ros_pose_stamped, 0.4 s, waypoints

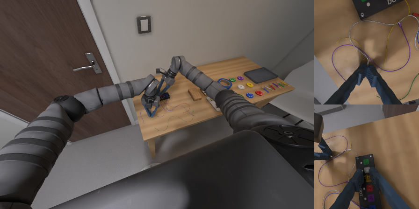R 573 -202 48, -8 55 -83, 100 0 -9, 14. L 444 -108 14, -9 5 -100, -54 -84 1, 0. Camera 90 -25 618, 56 -20 -80, -33 -94 0
right_pose: {position: {x: 0.5734, y: -0.2015, z: 0.0476}, orientation: {x: -0.685, y: -0.669, z: -0.171, w: 0.232}}
right_gripper: {position: 0.0140}
left_pose: {position: {x: 0.4444, y: -0.1080, z: 0.0140}, orientation: {x: -0.958, y: 0.283, z: 0.047, w: 0.010}}
left_gripper: {position: 0.0000}

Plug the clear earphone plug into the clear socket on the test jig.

right_pose: {position: {x: 0.5677, y: -0.2151, z: 0.1005}, orientation: {x: -0.750, y: -0.573, z: -0.142, w: 0.297}}
left_pose: {position: {x: 0.4461, y: -0.1084, z: 0.0374}, orientation: {x: -0.952, y: 0.286, z: -0.043, w: -0.095}}
